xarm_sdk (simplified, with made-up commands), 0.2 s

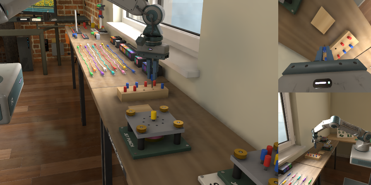R 643 74 117, 1 0 -100, -73 68 0, 11. Base. Camera 327 -883 428, 25 90 -35, 96 -26 2
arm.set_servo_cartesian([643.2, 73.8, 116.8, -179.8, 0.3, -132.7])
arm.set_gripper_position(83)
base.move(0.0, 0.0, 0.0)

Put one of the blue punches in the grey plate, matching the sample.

arm.set_servo_cartesian([622.8, 25.2, 119.7, -180.1, 0.0, -132.7])
arm.set_gripper_position(0)
